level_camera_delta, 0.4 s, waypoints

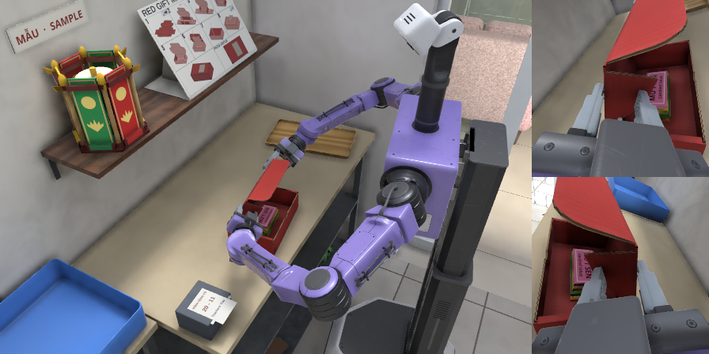R -14 989 1252, -65 28 -71, -72 -53 45, 42. L -95 990 1046, 0 28 96, 84 52 -16, 42. Base. Camera 1947, -2 63 78, 100 3 0

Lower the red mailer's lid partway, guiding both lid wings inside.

R520530494517495533499 L518530491510504536499 B500500500
